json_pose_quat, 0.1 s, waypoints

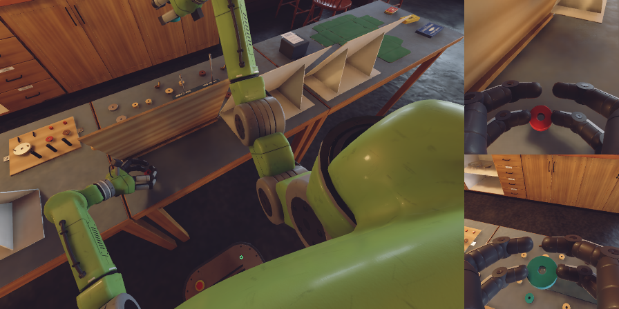R 750 -214 1209, 82 27 -50, 31 -95 0, 8, tips 18 -16 128, 18 8 127, -18 24 130, -18 -23 130. L 527 46 847, 36 -78 -50, -91 -43 1, 10, tips 18 18 128, 18 -8 127, -18 -19 131, -18 19 130. Base. Camera 93 -36 1461, 46 -27 -85, -51 -86 0
{"right": {"position": [0.750, -0.214, 1.209], "rotation": [0.079, -0.855, -0.136, -0.494], "gripper": 0.008, "thumb": [0.018, -0.016, 0.128], "index": [0.018, 0.008, 0.127], "middle": [-0.018, 0.024, 0.130], "ring": [-0.018, -0.023, 0.130]}, "left": {"position": [0.527, 0.046, 0.847], "rotation": [0.271, 0.733, -0.463, 0.419], "gripper": 0.010, "thumb": [0.018, 0.018, 0.128], "index": [0.018, -0.008, 0.127], "middle": [-0.018, -0.019, 0.131], "ring": [-0.018, 0.019, 0.130]}, "base": [0.000, 0.000, 0.000]}

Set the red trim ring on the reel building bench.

{"right": {"position": [0.749, -0.214, 1.209], "rotation": [0.079, -0.854, -0.138, -0.496], "thumb": [0.018, -0.017, 0.129], "index": [0.018, 0.008, 0.126], "middle": [-0.018, 0.015, 0.127], "ring": [-0.018, -0.015, 0.126]}, "left": {"position": [0.545, 0.116, 0.847], "rotation": [0.237, 0.766, -0.406, 0.439], "index": [0.018, -0.008, 0.126], "middle": [-0.018, -0.009, 0.126], "ring": [-0.018, 0.009, 0.126]}}
